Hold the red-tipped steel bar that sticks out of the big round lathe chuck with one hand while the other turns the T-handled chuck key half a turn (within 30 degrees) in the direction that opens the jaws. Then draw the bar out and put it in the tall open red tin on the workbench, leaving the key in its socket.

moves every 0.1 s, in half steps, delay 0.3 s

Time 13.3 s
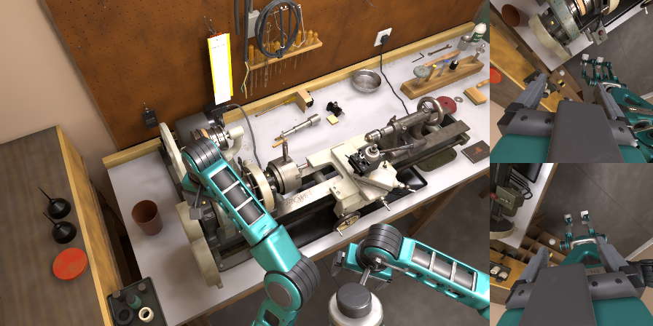C556 R564720316500600500594500467094e627679281 L476697353500600500594500467094e520670300

hold
R501502503 L494494504500502506500
R502504507501502503496 L486484509500504517497
R502510516503504508500 L470470516502506533500
R504514523504504512496 L456452525503510553497
R505518530504504517500 L441434535502512570500e523516522
R504522538505506519496 L432420542503516581497e530518523
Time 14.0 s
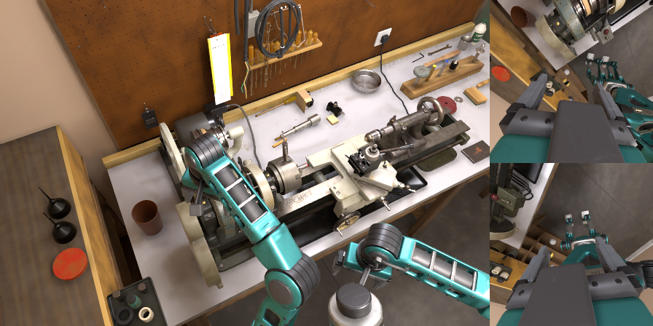C556 R564721318498600501594503466090e628680281 L473694355487599501593513465091e521671302

R505524541507506520500 L431408544500518586500e536522523
R505522543508506523496 L438398542495516588497e538524524
R505520543508506523500 L449386538488516590500e535526525
R503518542508506523497 L459376533483516588496e531528525
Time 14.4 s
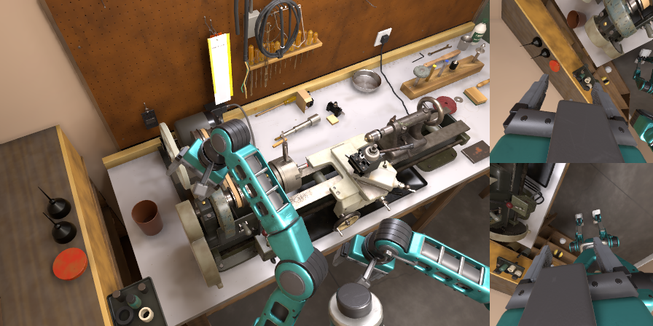C556 R565725325484599505591517462082e635684284 L459677364435576506566560456085e527675307

R503518542510504523500 L471370529474512587500e524526527
R502518544510504523495 L479368526471508585497e515524527
R504518545510504523500 L490372524465504583500e512526529
R502516544510504523496 L496378520459498581495e506526533
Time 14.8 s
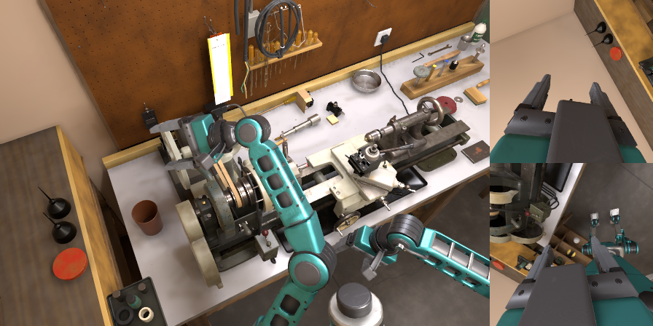C556 R566730335467594513585535461075e643690286 L450650371403521509512580441078e533680313

R502516544512502524500 L502386516454492579500e501528535
R504516545512502524496 L507398514453486576496e496532542
R504514545515502523500 L515410512452480573500e491540550
R504514545515502523496 L517422511451474571496e481550559
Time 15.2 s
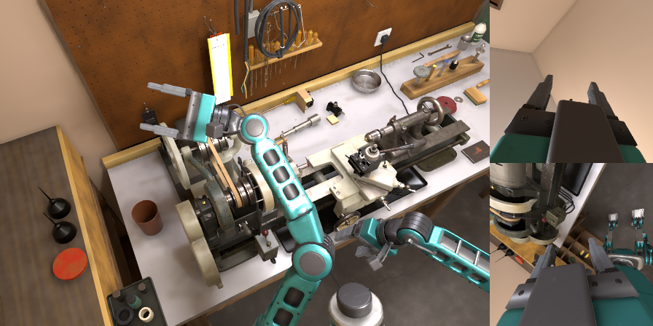C556 R566733345451585521576553462066e650697287 L449623376407465511470552420070e534686320

R504514538513500520500 L516442508454472561500
R503510531511500515500 L517462507464472548500
R502508527510500513500 L516472504470474542500
R500510526510500513495 L514476501472476538496
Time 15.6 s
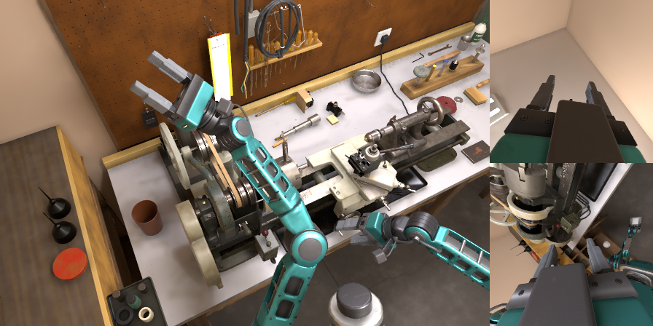C556 R567737354438573529565569468058e656706289 L453606378433428518472502404062e530695332

R500510526510502513500 L516482504473474537500
R501508524511502511500 L521486506475474537500
R503508525511500511495 L527488508476474538496
R501512530514500514500 L534492511471466547500e362544508
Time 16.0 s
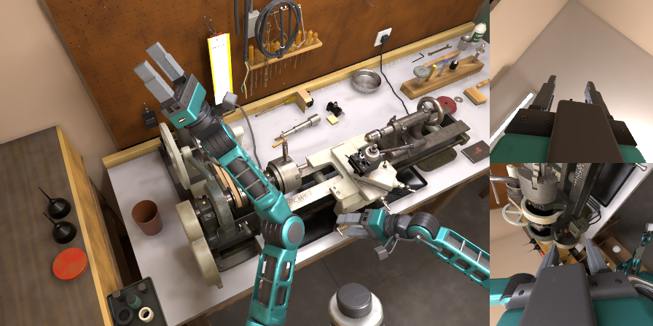C556 R567739360431564535558577473053e658712290 L456601379452416524495475403058e515710345

R502516539517502517495 L545496516465456557496e357534486
R501516541519504518500 L552508525462452564500e351518465
R500516543519504518496 L553520530461450566495e360506447
R498516542519504518500 L553532534465448568500e381494438
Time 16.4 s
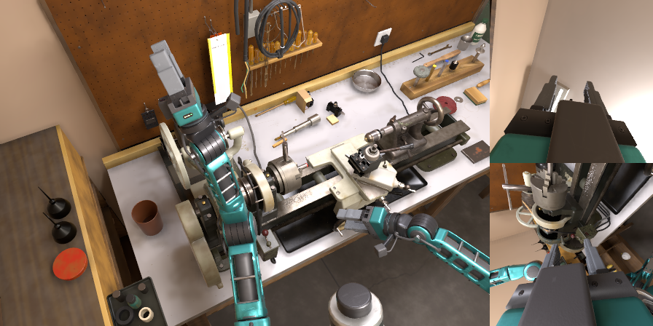C556 R568741367425552542549585481043e661719292 L463599382474410535531458415050e486720348

R498518542517506517500 L556542537466450570496e400484432
R496518543516508515500 L558556542467452573500e419478433
R495520541514510514497 L557566546471454574496e438478439
R495520541512510513500 L556578550472456575500e454480447
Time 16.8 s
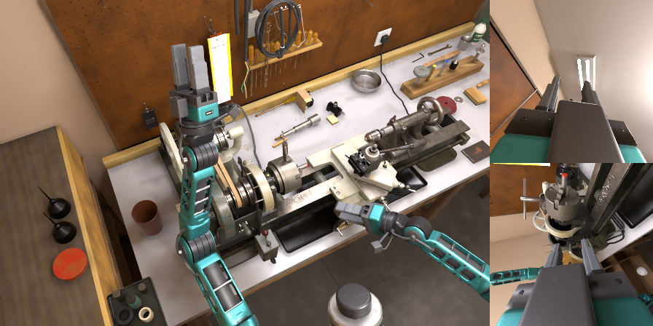C556 R567745376421535550536593492039e661730295 L475607391501417556578466448041e460720335

R494522543510510513500 L557590553474460578497
R492520542508512512500 L556600554475466578500
R492520542506514511500 L553610555477472579500
R491522539505514509500 L551618557479478580500
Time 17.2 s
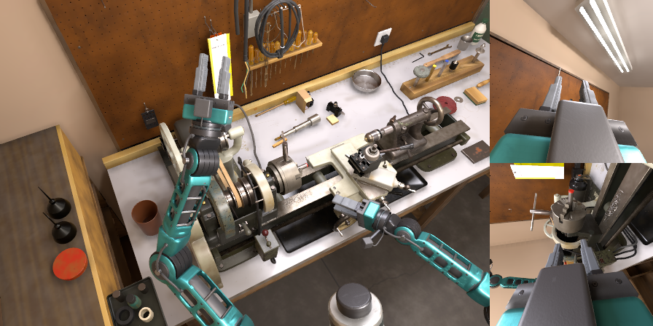C556 R566749386422522559526596499036e658739298 L487624402520439576598510482034e449717324

R489522539503514508500 L550624554480482578500
R488520541501516509500 L547628551483488575500e497500497
R486520542499516508500 L544630547484496573500e500500500
R486520542498516506500 L540632541485502570500e502504505
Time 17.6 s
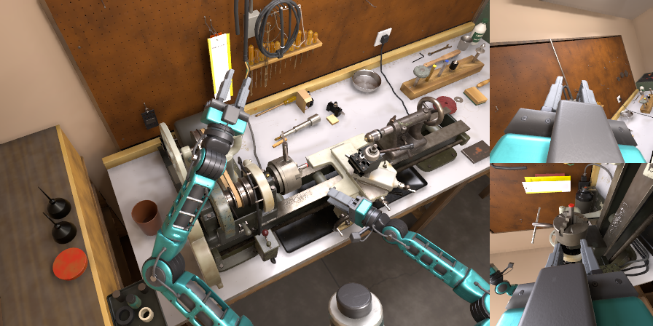C556 R564754394427514567519598500036e652741302 L498650415533469589579562493034e447717322

R486518542498518506500 L544634537489508567500e503508508
R486514542498518506500 L543634532490514563500
R482512540498518506500 L545634527491520561500
R478506539498520506500 L546632525492526557500
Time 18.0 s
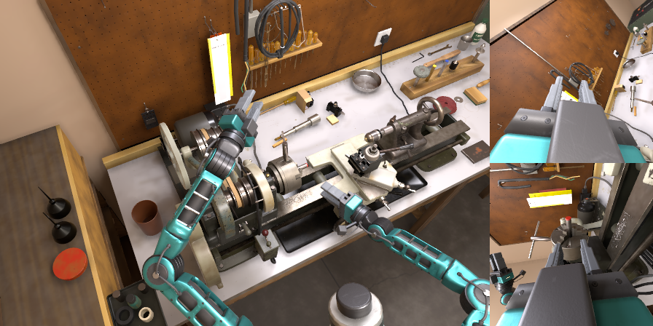C556 R560758404436511576514599497036e642734308 L507679424542498591537592485034e447717322

R477500536498520506500 L547630523496530552500
R477496532498518506500 L541620522499532547500e521514528
R478494528498514506500 L535604520500530539500
R483494521498512506500 L524576516500524526500
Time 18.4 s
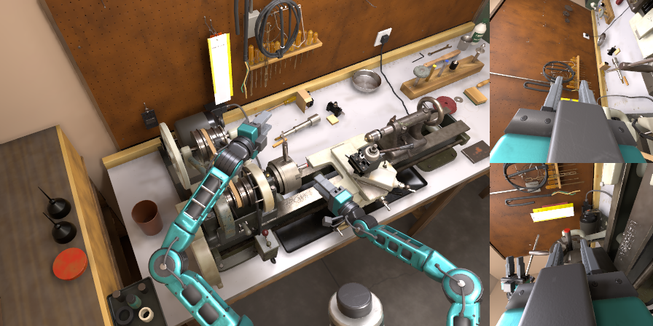C556 R556760412446510584508599494036e628728312 L517709430553524581492597477034e450721327

R490498513499508504500 L515552512502518518500
R493498506 L506524507503510510500
R497500501500502500500 L503508503
L500500500
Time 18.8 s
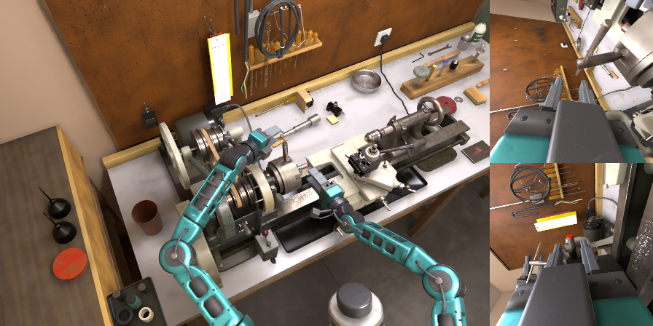C556 R552759417454509588504600492036e619727313 L522727434561536570467593481034e454725333

hold
hold
R502500501
R499500502 L501500503500500500497
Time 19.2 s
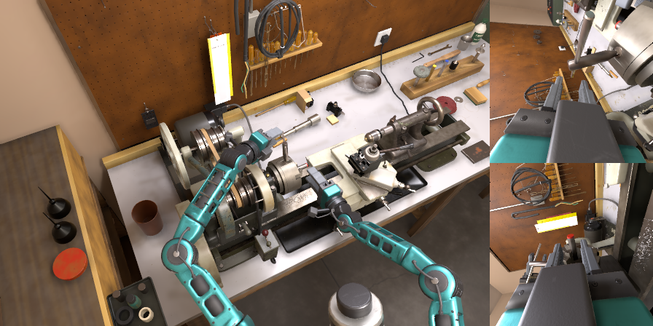C556 R552759417455509589504600492036e618726314 L523728434562536570466592482034e455725333

R496502509 L506502507
R492502516500500500497 L511506511
R486504525 L519512518
R481502531500500500494 L523514522497500501500
R480504535 L525514525
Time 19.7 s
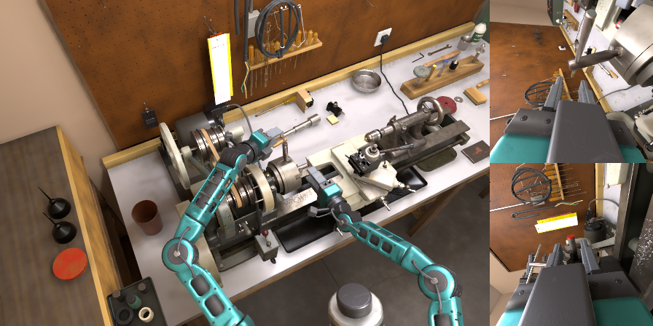C556 R551759419455509589504600492036e616728314 L524728435562536570466592482031e456725334

R482502534 L521512523500500500497
R486502525 L515510517
R493502517 L511506511
L507502505
